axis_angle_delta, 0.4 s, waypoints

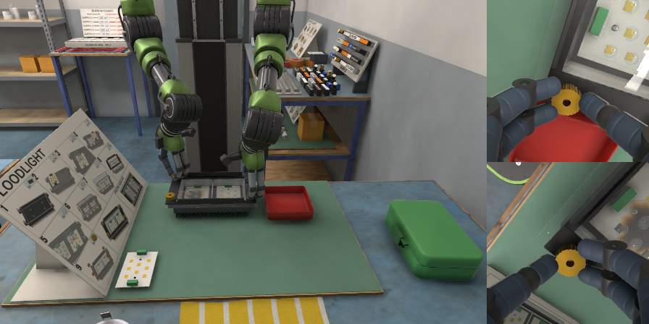R 379 -95 846, 0 0 -100, 68 73 0, 15, tips 0 -16 144, 12 16 146, -12 15 145. L 478 130 847, 1 1 -100, -97 -24 -1, 15, tips 0 18 144, 12 -14 146, -12 -15 146. Base. Camera 1183 70 1347, -87 4 -50, 5 100 1

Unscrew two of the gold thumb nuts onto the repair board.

right position: 0.0 0.1 0.0; rotation: 0.01 0.00 1.00 59.9; gripper: 0.0; thumb: 0.0 1.2 -0.5; index: 0.0 -1.1 -0.4; middle: 0.0 -0.8 -0.3
left position: 0.0 -0.1 0.0; rotation: 0.00 -0.01 1.00 59.5; gripper: 0.0; thumb: 0.0 -1.3 -0.5; index: 0.0 0.9 -0.3; middle: 0.0 0.8 -0.3
base: 0.0 0.0 0.0
